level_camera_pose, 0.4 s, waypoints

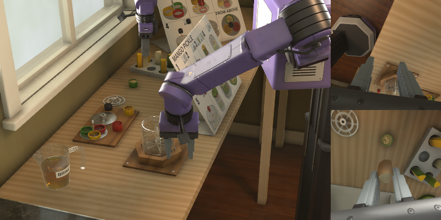R -94 786 1893, -4 100 7, -7 -7 100, 28. L 18 777 1184, 1 98 21, -100 0 8, 46. Base. Camera 944, -1 48 88, 100 3 0
R477697723496600507493493600028 L504694546501598521400500508046 B500500500

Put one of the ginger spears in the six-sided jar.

R476688682491600500451496587024 L505694546
